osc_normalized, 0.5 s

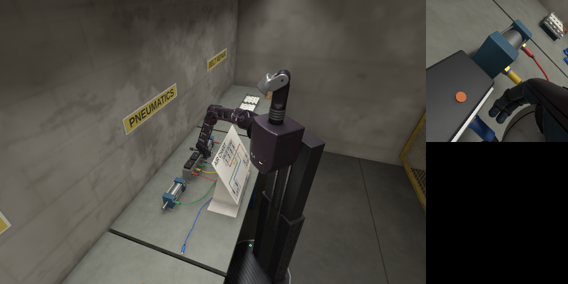R 145 -573 74, 7 6 -100, -68 -73 -9, 30, tips 13 18 104, 20 60 105, 6 61 105, -8 33 56, -18 32 50. Base. Camera 645 646 1132, -35 -75 -56, -91 43 0

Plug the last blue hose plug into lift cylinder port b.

[0.100, 0.185, 0.638, 0.024, -0.031, 0.271, 0.20, 0.000, 0.000, 0.000, 0.000, 0.000, 0.000, 0.000, 0.000, 0.000, 0.000, 0.000, 0.000, 0.000, 0.000, 0.000, 0.000, 0.000, 0.000]
